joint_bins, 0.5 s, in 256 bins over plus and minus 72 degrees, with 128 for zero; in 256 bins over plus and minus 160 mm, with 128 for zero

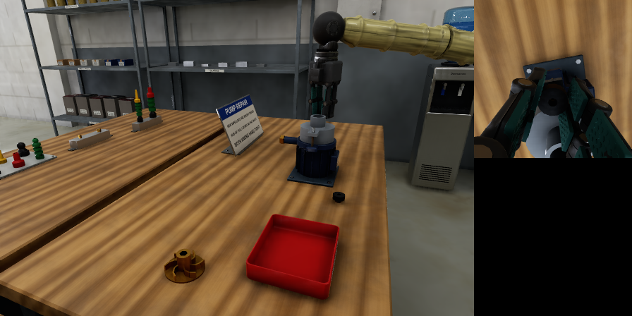R joints 134 61 60 97 -69 -98 -36, 706 -444 179, 0 -1 -100, -92 38 0, 26. Torso joints 424. Camera 491 471 390, 46 -81 -36, -88 -48 -3

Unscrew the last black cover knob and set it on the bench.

121 129 138 128 125 124 30 47 129
